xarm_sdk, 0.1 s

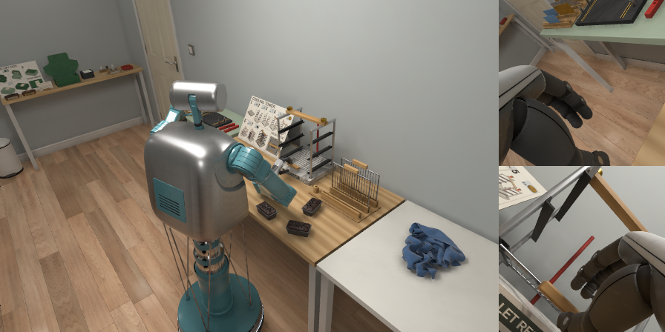R 587 -79 851, 87 -20 -46, 46 -2 89, 28, tips 15 25 124, 21 68 125, 4 69 125. L 461 578 967, 0 0 -100, -63 -78 0, 40, tips 16 -19 125, 23 -74 125, 6 -74 125. Base. Camera -779 -968 1871, 65 55 -52, 61 -79 -8
right.set_servo_cartesian([587.3, -79.5, 851.3, 117.3, 4.3, 78.9])
right.set_gripper_position(251)
right.move_thumb(15.5, 25.2, 124.3)
right.move_index(21.2, 68.4, 125.2)
right.move_middle(4.4, 68.8, 125.4)
left.set_servo_cartesian([461.3, 578.5, 967.0, -179.9, -0.3, -39.1])
left.set_gripper_position(352)
left.move_thumb(15.6, -19.2, 124.5)
left.move_index(23.4, -74.0, 125.0)
left.move_middle(6.3, -74.1, 125.1)
base.move(0.0, 0.0, 0.0)

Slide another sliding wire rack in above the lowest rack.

right.set_servo_cartesian([555.9, -81.3, 870.7, 119.9, 5.1, 77.1])
right.set_gripper_position(268)
right.move_thumb(15.5, 24.2, 124.3)
right.move_index(21.3, 69.4, 125.2)
right.move_middle(4.4, 69.2, 124.7)
left.set_servo_cartesian([461.4, 578.5, 966.9, -179.9, -0.3, -39.1])
left.move_thumb(16.0, -19.0, 124.8)
left.move_index(23.4, -73.9, 125.0)
left.move_middle(6.3, -74.3, 125.1)
base.move(0.0, 0.1, 0.0)
